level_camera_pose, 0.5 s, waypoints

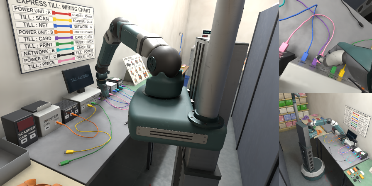R -255 482 1120, -51 76 42, 61 65 -45, 0, tips 46 47 119, 19 51 122, 5 37 70. Base. Camera 1343, 2 36 93, 100 -5 0
R436620530449576542561565455000t500500500i500500500m500500500 B500500500

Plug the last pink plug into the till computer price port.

R436622521455583533565556449000t494501501i500498499
